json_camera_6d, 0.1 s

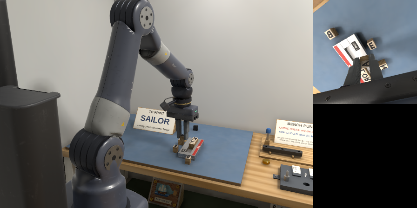R 99 119 1117, 4 95 30, -82 -14 55, 19. Base. Camera 537, 0 -95 -31
{"arm": {"position": [0.099, 0.119, 1.117], "rotation": [-0.570, 0.267, -0.777, -0.821, -0.139, 0.554], "gripper": 0.019}, "base": [0.000, 0.000, 0.000]}

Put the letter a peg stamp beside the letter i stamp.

{"arm": {"position": [0.124, 0.123, 1.107], "rotation": [-0.402, 0.284, -0.870, -0.913, -0.056, 0.404], "gripper": 0.000}, "base": [0.000, 0.000, 0.000]}
